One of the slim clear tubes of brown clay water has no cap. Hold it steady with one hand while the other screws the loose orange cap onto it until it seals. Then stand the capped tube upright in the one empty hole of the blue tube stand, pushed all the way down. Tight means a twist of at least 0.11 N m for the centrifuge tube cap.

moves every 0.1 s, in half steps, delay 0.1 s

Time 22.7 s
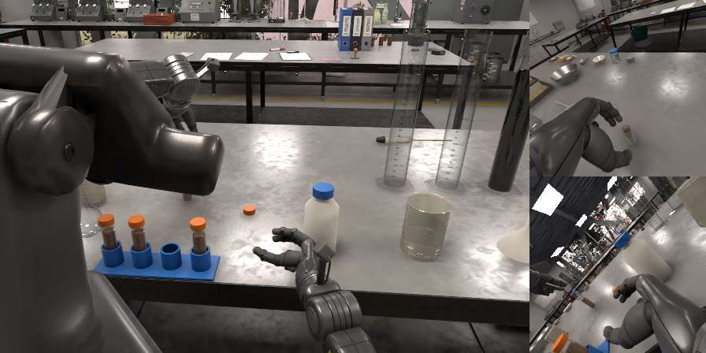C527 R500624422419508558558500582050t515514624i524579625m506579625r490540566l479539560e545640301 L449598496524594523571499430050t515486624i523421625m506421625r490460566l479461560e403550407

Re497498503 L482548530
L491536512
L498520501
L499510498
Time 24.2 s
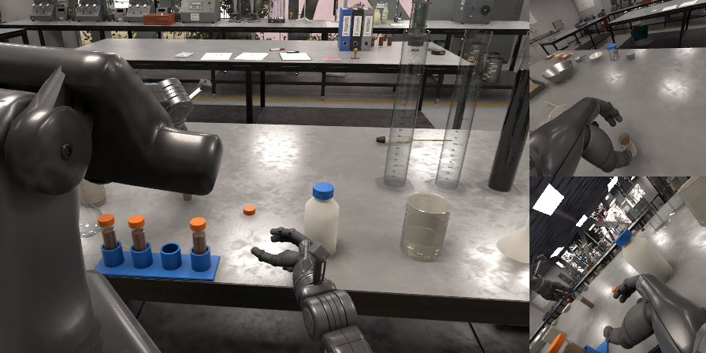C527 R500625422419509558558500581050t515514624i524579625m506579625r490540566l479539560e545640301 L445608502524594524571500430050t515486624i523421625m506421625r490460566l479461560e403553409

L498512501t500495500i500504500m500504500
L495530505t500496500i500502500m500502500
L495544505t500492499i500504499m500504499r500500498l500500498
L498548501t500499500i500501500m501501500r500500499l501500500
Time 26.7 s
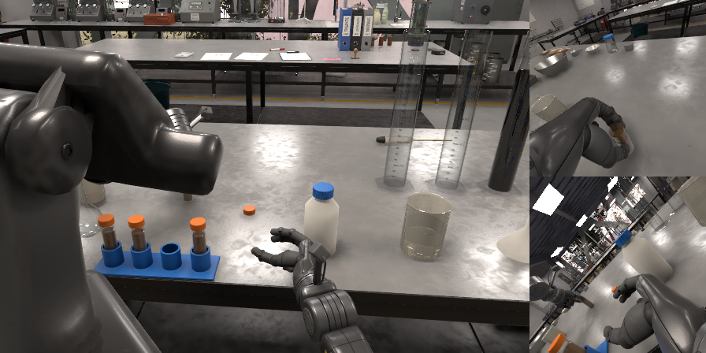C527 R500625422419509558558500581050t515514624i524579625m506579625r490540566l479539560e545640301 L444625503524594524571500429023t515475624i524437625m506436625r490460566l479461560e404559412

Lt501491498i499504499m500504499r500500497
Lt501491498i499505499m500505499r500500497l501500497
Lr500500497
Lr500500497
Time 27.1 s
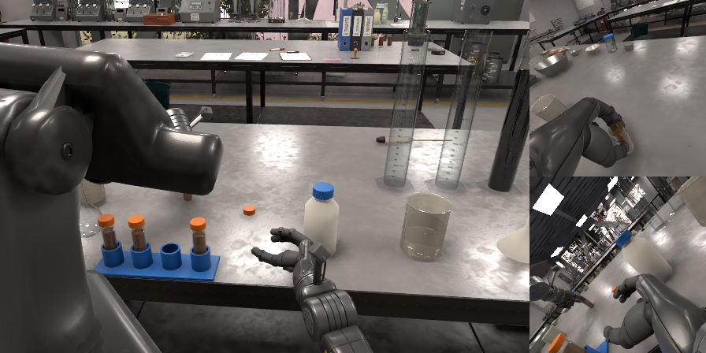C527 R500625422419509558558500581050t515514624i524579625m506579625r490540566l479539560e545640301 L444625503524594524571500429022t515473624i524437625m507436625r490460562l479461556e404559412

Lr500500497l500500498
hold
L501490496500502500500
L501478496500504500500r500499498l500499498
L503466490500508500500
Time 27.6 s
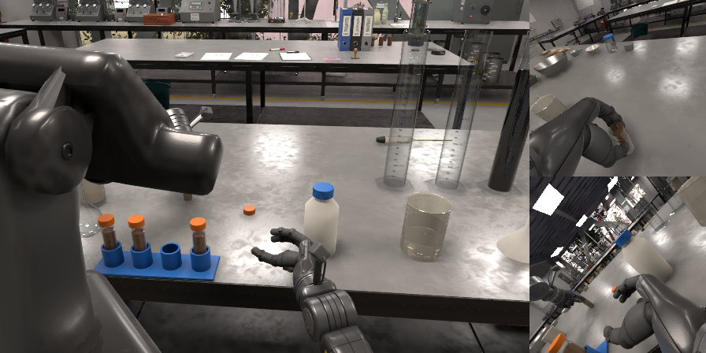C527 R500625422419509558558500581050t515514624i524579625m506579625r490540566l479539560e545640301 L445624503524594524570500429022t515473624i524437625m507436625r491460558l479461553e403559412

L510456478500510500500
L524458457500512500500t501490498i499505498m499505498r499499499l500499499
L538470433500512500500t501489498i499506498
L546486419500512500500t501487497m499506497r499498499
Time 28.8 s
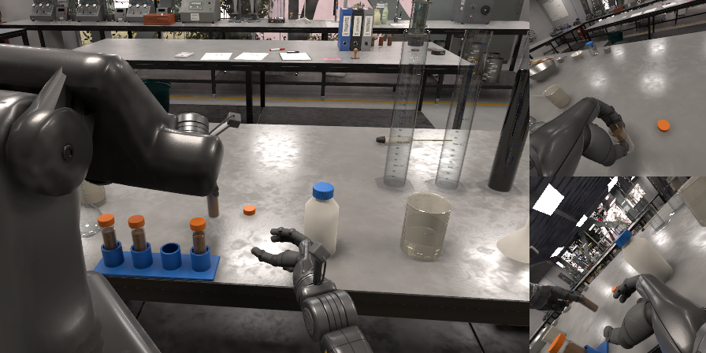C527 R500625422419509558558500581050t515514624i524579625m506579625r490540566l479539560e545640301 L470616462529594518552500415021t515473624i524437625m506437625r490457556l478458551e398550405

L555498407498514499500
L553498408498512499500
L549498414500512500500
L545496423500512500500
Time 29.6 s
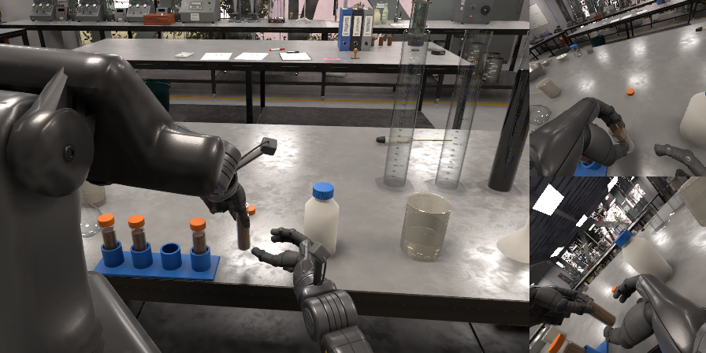C527 R500625422419508558558500581050t515514624i524579625m506579625r490540566l479539560e545640301 L489616432532594513537500407021t515473624i524437625m506437625r490457556l478458551e411540404

L505496489500504500500
hold
hold
hold
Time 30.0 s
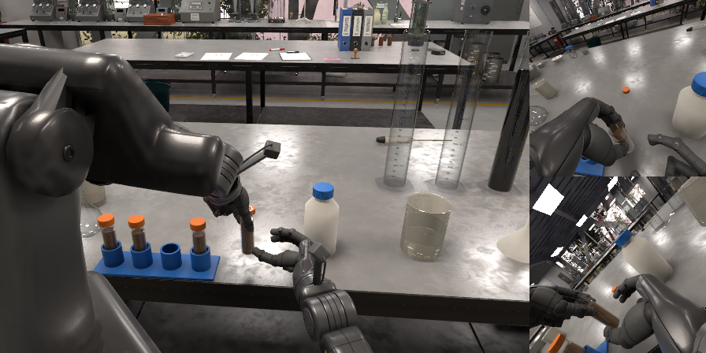C527 R500625422419509558558500581050t515514624i524579625m506579625r490540566l479539560e545640301 L490616430532594512535500406021t515473624i524437625m506437625r490457556l478458551e411540404

hold
R485498509t500503500i500497500m500497500
R472498520i500499500m500499500e485488525
R462498527t500508499i500496499m500496499r500500498l500500499e481484532
R464498526t500501500i500499500m500499500r499500500l500499500e481484532
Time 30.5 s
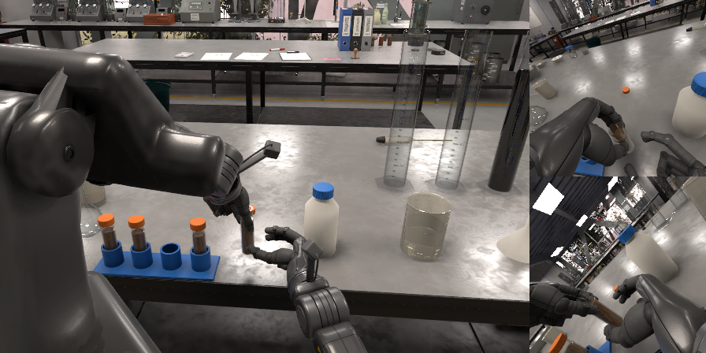C527 R496625426419508558558500581044t515518624i523577625m506577625r490540566l479539560e542639305 L490616430532594512535500406021t515473624i524437625m506437625r490457556l478458551e411540404

R468498519t500506500i500497500m500496500r500500499l500500499e481490526
R480496511t500499500i500499500m500499500r500500501l501500500
Rt500504500i500498500m500498500
Rt500498500l500500501
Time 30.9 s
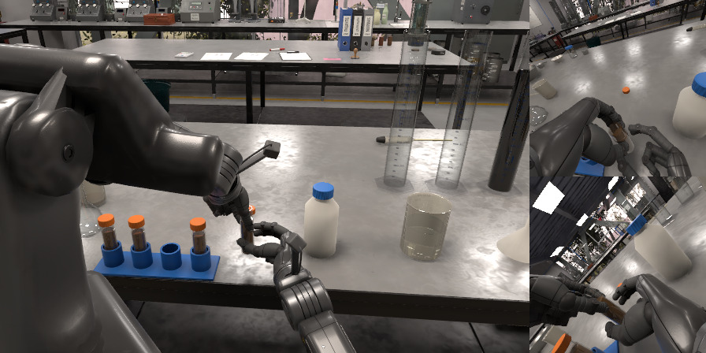C527 R491625429419509558558500581039t515521624i523574625m506575625r490540566l479539559e540637308 L490616430532594512535500406021t515473624i524437625m506437625r490457556l478458551e411540404

hold
R499498498t500503500i500496500m500495500
Ri500496500
Ri500496500m500495500
Rt500504500i500496500m500495500
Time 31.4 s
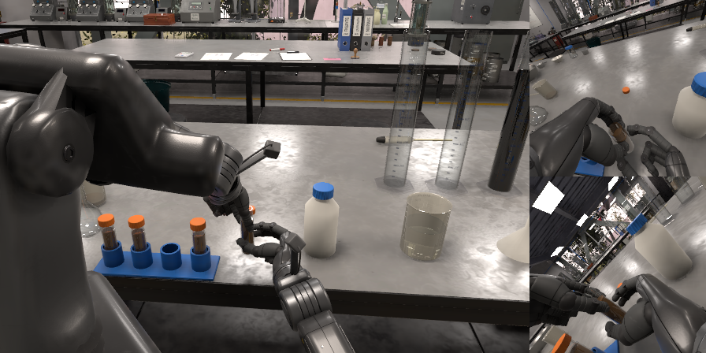C527 R491625429419509558558500581032t515524624i523570625m506570625r490540566l478539560e539637308 L490616430532594512535500406021t515473624i524437625m506437625r490457556l478458551e411540404

Ri500496500m500495500
Rt500504500i500496500m500495500
Rt500499500i500496500m501500500
Ri500495500m500501500
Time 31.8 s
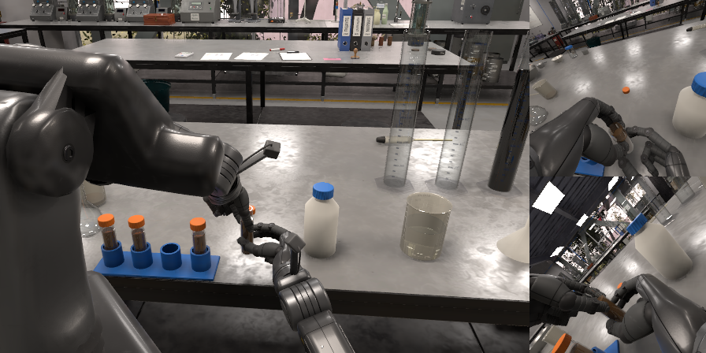C527 R491625429419509558558500581026t515525625i524566625m506566626r490540566l478539560e539637308 L490616430532594512535500406021t515473624i524437625m506437625r490457556l478458551e411540404

Rt500505499i500499500m500497499l501500499
Rt501513497i499497499m500493498r500500497l501500498
Rt501519495i499494498m500491497l501500497
Ri499492497r500500497
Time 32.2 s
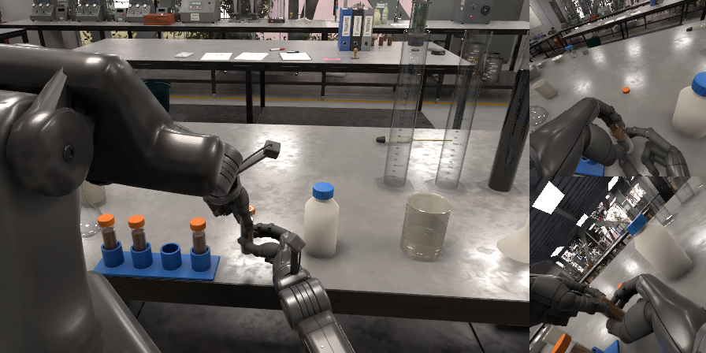C527 R491625429419509558558500581023t515527624i523565625m507565625r490540564l479539558e539637308 L490616430532594512535500406021t515473624i524437625m506437625r490457556l478458551e411540404

Rm499491497r500500497l501500497
Rr500500497
Rr500500497l500500498 Lt500487496i499507498m501506498
Rt501517495r500500497l500500498
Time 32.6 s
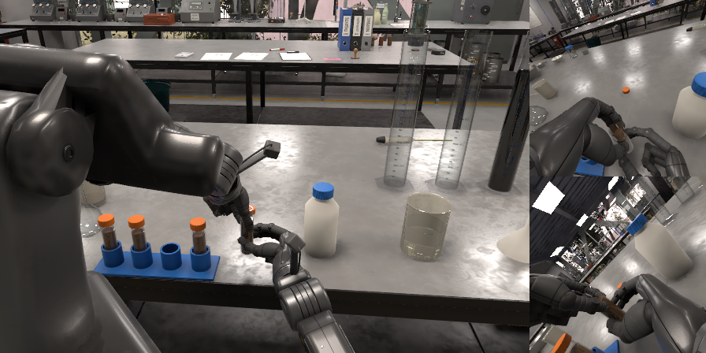C527 R491625429419509558558500581023t515527624i523565625m506565625r490540561l479539555e539637308 L490616430532594512535500406021t515473624i524437625m506437625r490457556l478458551e411540404

hold
Ri499493498r500501497l500501498 Lt500490498i499505499m500504499
Lt500496500i500502500m500501500
Lt500501500i500499500m499500500
Rr499501499l500501499 Lt500501500i500499500m500499500
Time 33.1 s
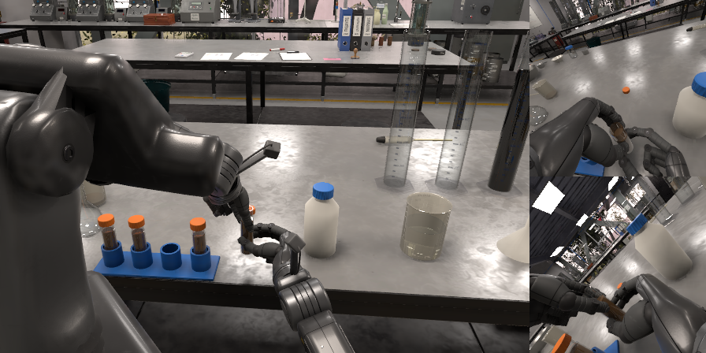C527 R491625429419509558558500581023t515527624i523565625m506564625r490541557l479540552e539637308 L490616430532594512535500406022t515474625i524437625m507436625r490457556l478458551e411540404

Lt500501500i500498500m500498500
Lt500502500i500497500m500497500
Rr500502499l500501499 Lt500505500i500494500m500493500r500501501l500501501
Lt500506500i500492500m500492500r501503503l500500503
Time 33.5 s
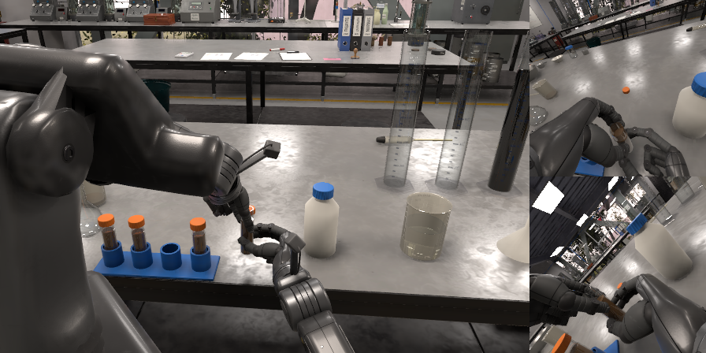C527 R491625429419509558558500581023t515527624i523565625m506565625r490541557l478541552e539637308 L490616430532594512535500406027t515476625i524434625m506433625r490457556l478458551e411540404

Lt500504500r500502506l500501504
Li500496500l501502506
Lr500500503
Lr500500502l500500502
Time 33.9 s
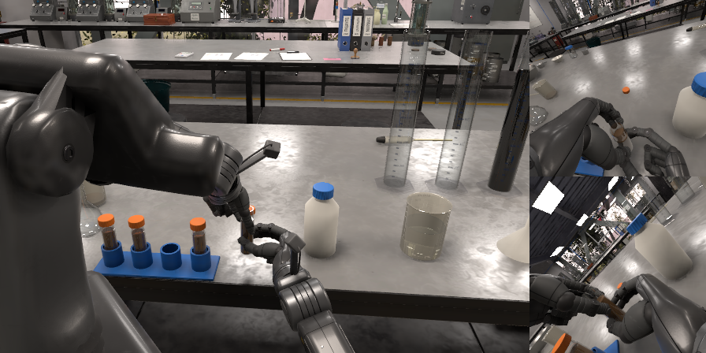C527 R491625429419509558558500581023t515527624i523565625m506565625r490543556l478542551e539637308 L490616430532594512535500406039t515481625i524426625m507426625r490460562l478460557e411540404

L501496498t500501500i500498500m500498500r500500502l500500502
L501482498t500503500i500497500m500497500r500500502
L501464496m500497500r500500502
L499440496r500500502
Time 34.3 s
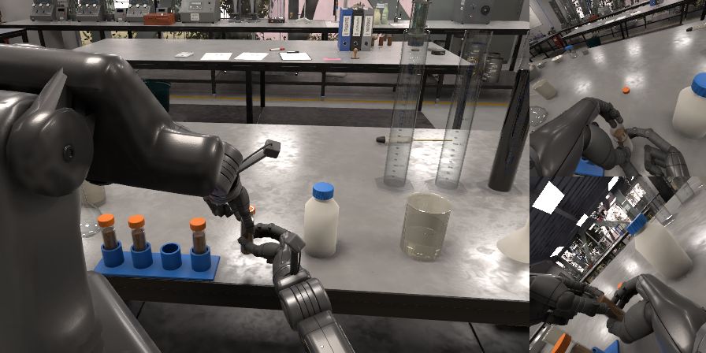C527 R491625429419509558558500581023t515527624i523565625m506565625r490543556l478542551e539637308 L490614430532594512535500406044t515483625i524424626m507424625r490460564l478460559e410539403

L498428499t500502500i500498500m500498500
L499434520499502502500t500503500i500497500m500497500
L502454546498504506500
L503476575497506510500
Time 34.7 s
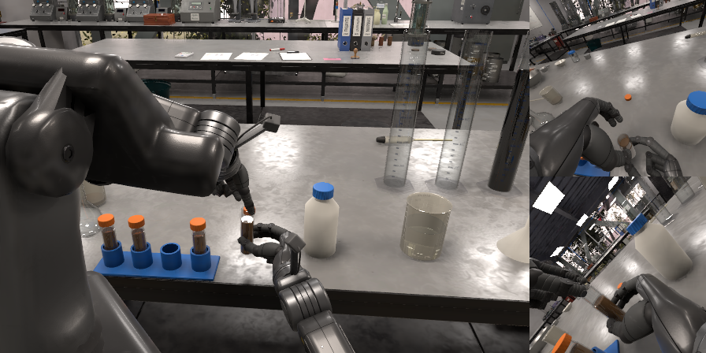C527 R491625429419509558558500581023t515527624i523565625m506565625r490543556l478542551e539637308 L489602433531594511534500406049t515485625i524421625m507421625r490460566l478460559e407537400

L502488594497506512500
L502494602499506512500
L502496604499506512500
L500498603499506510500
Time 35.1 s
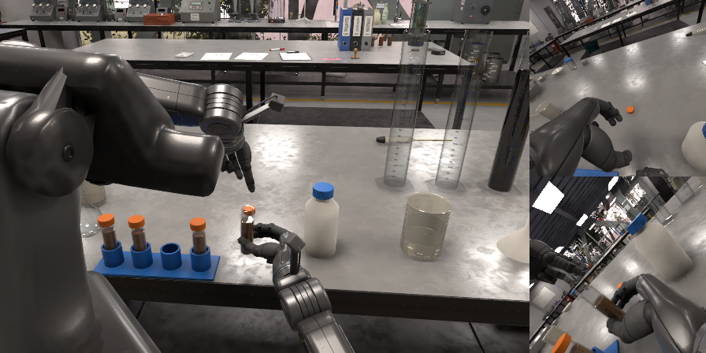C527 R491625429419509558558500581023t515527624i523565625m506565625r490543556l478542551e539637308 L489600452524597508530500405051t515486625i524420625m507420625r490460566l478460559e411539404

L500498603499508510500
L500504603499508510500
L501514599499506512500
L502538585499506512500
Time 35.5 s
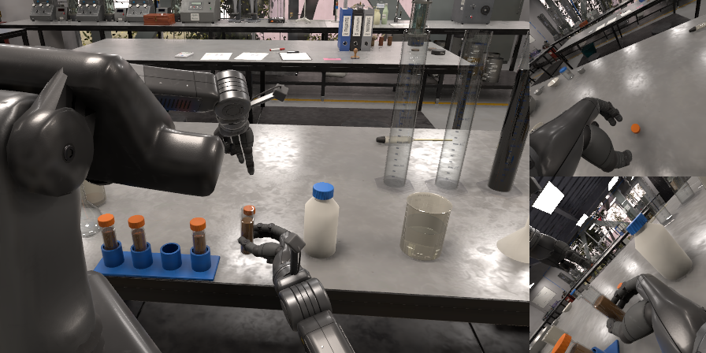C527 R491625429419509558558500581023t515527624i523565625m506565625r490543556l478542551e539637308 L489601473517598504525500403051t515486625i524420625m507420625r490460566l478460559e420543408

L504564565499506510500
L503586538499506510500
R499496496 L500594515499506510500
L501588502499508510500
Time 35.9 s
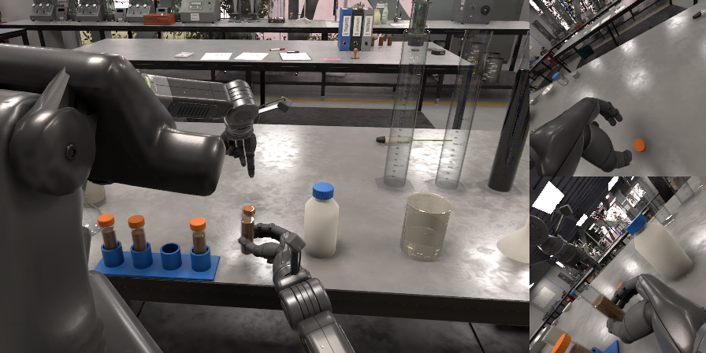C527 R491625429419509558558500581023t515527624i523565625m506565625r490543556l478542551e539638308 L489615485509600502520500402051t515486625i524420625m507420625r490460566l478460559e428550413

L501576498499508510500
L501554496499506510500
L501536496500504508500
L501516496
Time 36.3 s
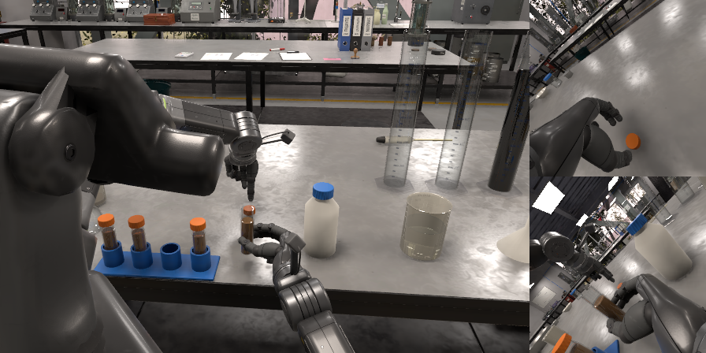C527 R491625429419509558558500581023t515527624i523565625m506565625r490543556l478542551e539638308 L489629486502600500516500401051t515486625i524420625m507420625r490460566l478460559e432554415

L501504496499502502500
hold
hold
L499496498
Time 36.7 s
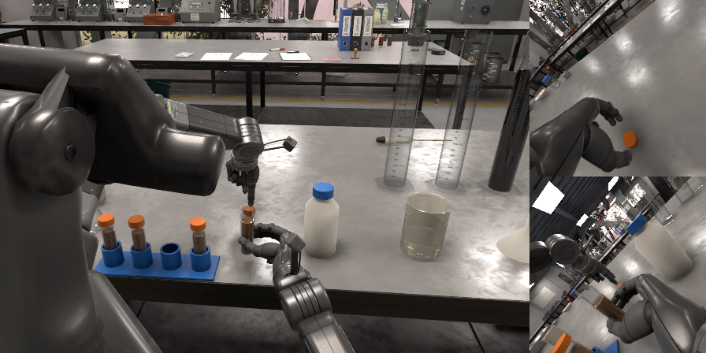C527 R491625429419509558558500581023t515527624i523565625m506565625r490543556l478542551e539638308 L489631485500600500515500401051t515486625i524420625m507420625r490460566l478460559e433554415

L499504498t500499500i500501500m500501500
L497520497t501494500i499503500m500502500r500500499
L497534497t500497500i500502500r500499500
L498538499t500497500i500502500
L501532498t500492498i500504499m500504499r500500499l501500499
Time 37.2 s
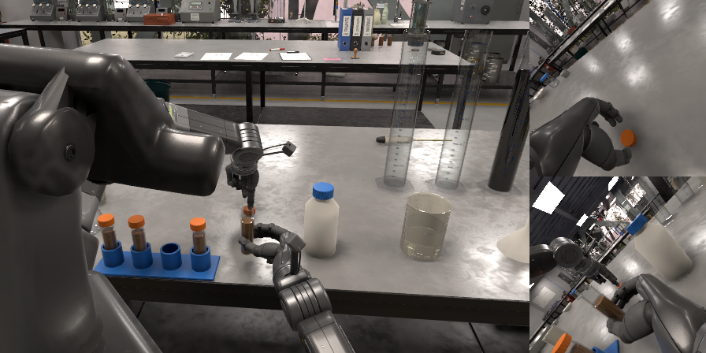C527 R491625429419509558558500581023t515527624i523565625m506565625r490543556l478542551e539638308 L489636486500600500515500401046t515483625i524422626m507422625r490460566l478460559e434557416

L501522496t500499500i500501500m500501500r500501500l501501500
L499512496i500501500m500501500
Lr500500501
Rm500490496 Lt500502500m500501500
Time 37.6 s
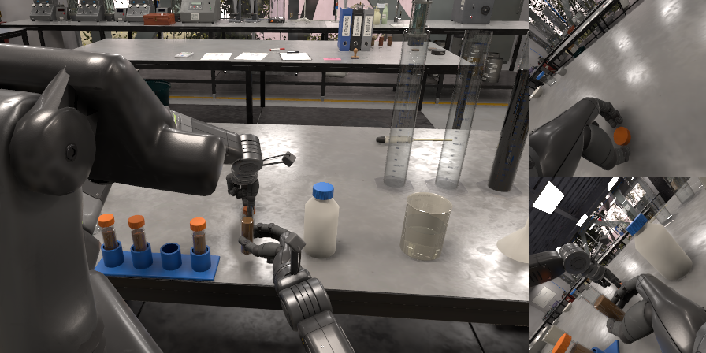C527 R491625429419509558558500581023t515527624i523565625m506565625r490543556l478542551e539638308 L489641486500600500515500401042t515481625i524424625m507423625r490460566l479461559e435558417

hold
Lt500495500i500505500m500505500
hold
Lt500495500i500505500m500504500
Lt500495500i500505500m500504500
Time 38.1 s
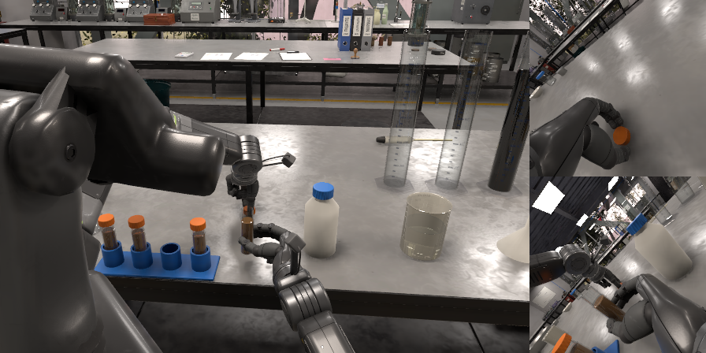C527 R491625429419509558558500581023t515527624i523565625m506564625r490543556l478542551e539638308 L489641486500600500515500401034t515477625i524429625m507428625r490460566l479461559e435558417

Lt500495500i500505500m500504500
Lt500495500i500505500m500504500
Lt500500499i499500500m500505500
Lt501494498i499502499m500501499
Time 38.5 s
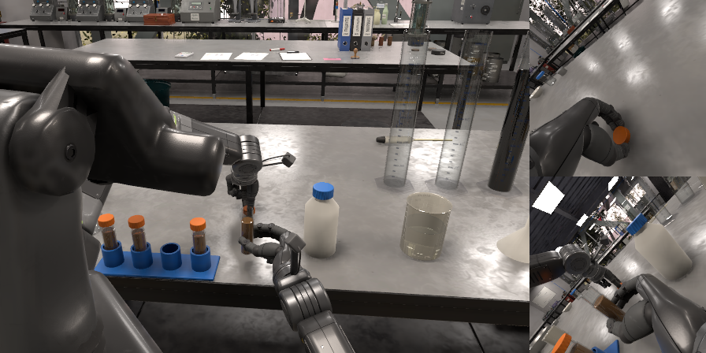C527 R491625429419509558558500581023t515527624i523565625m506564625r490543556l478542551e539638308 L489641486500600500515500401027t515475625i524433626m507432625r490460566l479461559e435558417

Lt501488497i499504499m500503499r500500497l500499498
Lt501486497i500506499m500504498l501500497
Lr500500497l501500497
Li499507498m499506498r500500497l501500497
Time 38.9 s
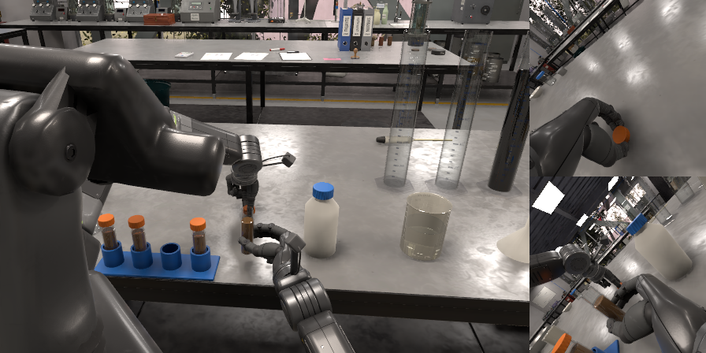C527 R491625429419509558558500581023t515527624i523565625m506564625r490543556l478542551e539638308 L489641486500600500515500401025t515472624i524433626m507432625r490460563l479461557e435558417

Lr500500497
Li499507498r500500497l500500498
Lt501488497i499507498r500500497l500500498
L501494496500498500500t501487497l500500498
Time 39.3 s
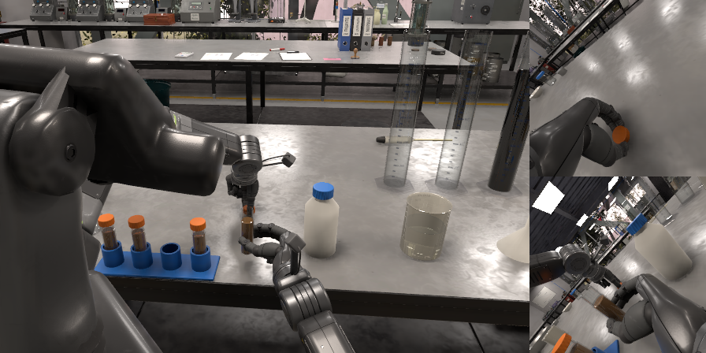C527 R491625429419509558558500581023t515527624i523565625m506564625r490543556l478542551e539638308 L489641486500600500515500401024t515472624i524433625m506433625r490460560l479461554e435558417

L499480496498488499500r500499498l500499498
L500462492499478498500
L499444473497470495500
L500436454495464495500i499508498r499499499l500499499
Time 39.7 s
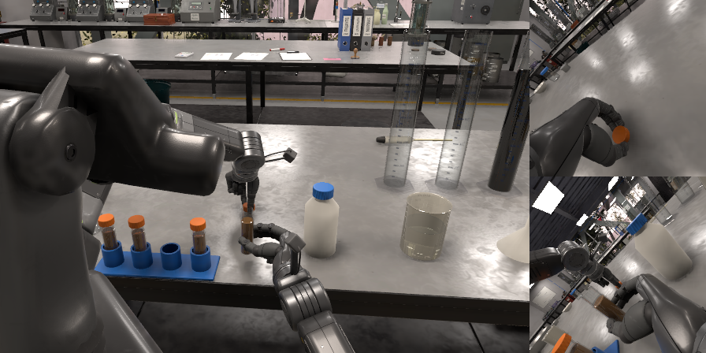C527 R491625429419509558558500581023t515527624i523565625m506564625r490543556l478542551e539638308 L489637485501600499522499402024t515472624i524433625m506433625r490460558l479460552e436557416

L498436437495462497500
L500444430495462497500e493474488
L499448425495460497500r500499499l500499499e488478489
L499450425495460497500e487486493
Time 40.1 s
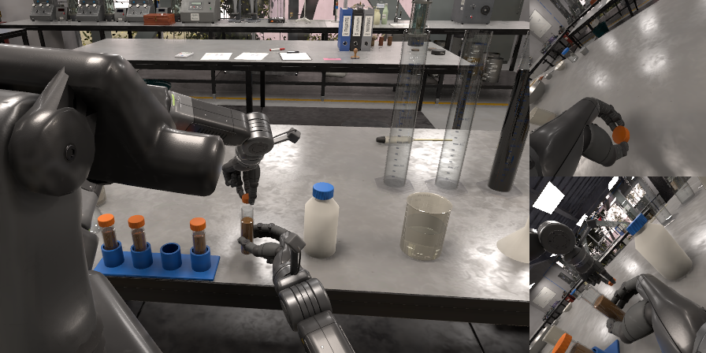C527 R491625429419509558558500581023t515527624i523565625m506564625r490543556l478542551e539638308 L489624473506600497549495413024t514472624i524433625m506433625r490459557l478459551e433549413

L499448425495460497500e489486493
L499448423493460496500e492484492
L499448423493460496500
L499450423493462496500
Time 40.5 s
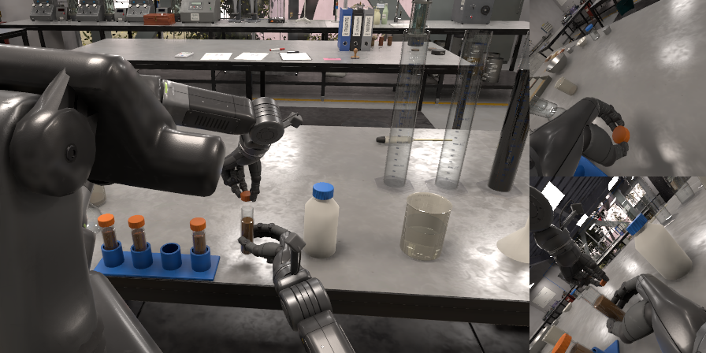C527 R491625429419509558558500581023t515527624i523565625m506564625r490543556l478542551e539637308 L489615458510599496570490430024t514472624i524433625m506433625r490458556l478458551e432545410

L499450423495462495500
L499450423495460497500
L499450423493460496500
L499452423493460496500
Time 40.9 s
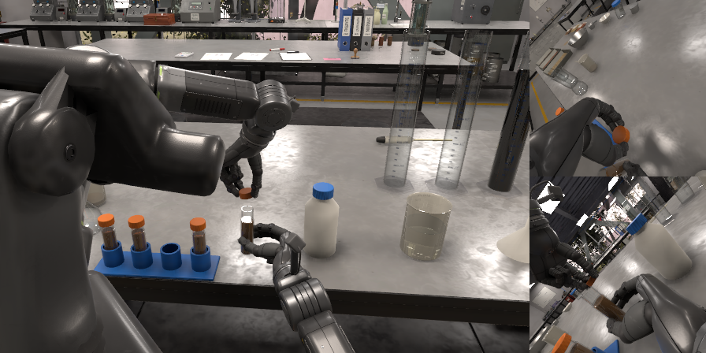C527 R491625429419509558558500581023t515527624i523565625m506564625r490543556l478542551e539637308 L489605443515599496586485452024t514472624i524433625m506433625r490458556l478458551e432539407

L500466430493462494500
L500484438495462497500
L499506458495466497500
L499514481495472497500
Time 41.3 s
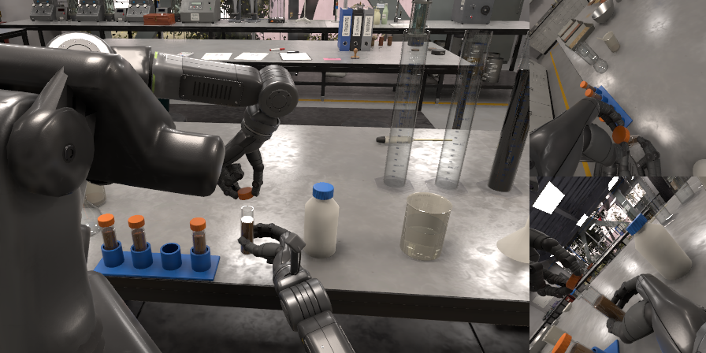C527 R491625429419509558558500581023t515527624i523565625m506564625r490543556l478542551e539637308 L490600431519598497595481477024t514472624i524433625m506433625r490458556l478458551e432536404

L500512494497482497500
L501504498
hold
hold
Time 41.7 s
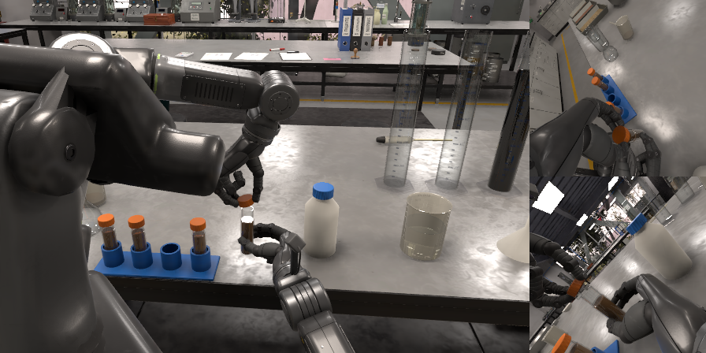C527 R491625429419509558558500581023t515527624i523565625m506564625r490543556l478542551e539637308 L490602430521598498597479488024t514472624i524433625m506433625r490458556l478458551e432536405

hold
L497506497
L494514498
L496512499
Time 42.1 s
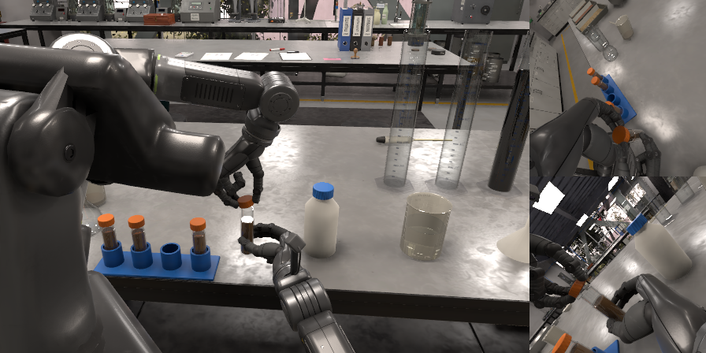C527 R491625429419509558558500581023t515527624i523565625m506564625r490543556l478542551e539637308 L489604430521598498597479487024t514472624i524433625m506433625r490458556l478458551e432537405

L499504498
L503500497
L507500496499500502500
L509500496501500511500
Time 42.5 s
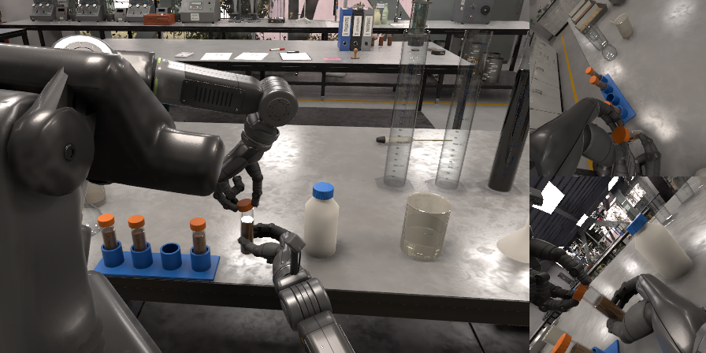C527 R491625429419509558558500581023t515527624i523565625m506564625r490543556l478542551e539637308 L489605430521598498597479487024t514472624i524433625m506433625r490458556l478458551e432537405

L510500494503500521500
L507502496505500528500e559504497
L505504495505500528500e550520507
L503510497503500519500
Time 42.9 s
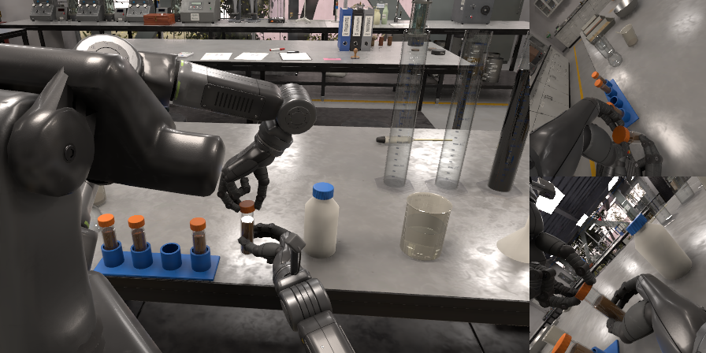C527 R492625429419509558558500581023t515527624i523565625m506564625r490543556l478542551e539638308 L491606430503600500599496487024t514472624i524433625m506433625r490458556l478458551e443538405

L499512498
L497508497
hold
hold
